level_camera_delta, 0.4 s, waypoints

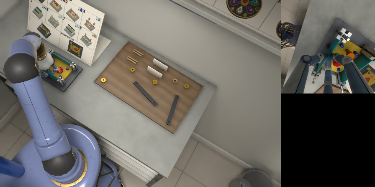R -360 1170 611, 3 100 -3, 52 1 86, 1, tips 0 -11 146, 5 4 145, -7 4 144. Base. Camera 2079, 7 91 40, 100 -7 0

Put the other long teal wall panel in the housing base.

R500502500500500500506t500497500i503502500m497501500 B500500500
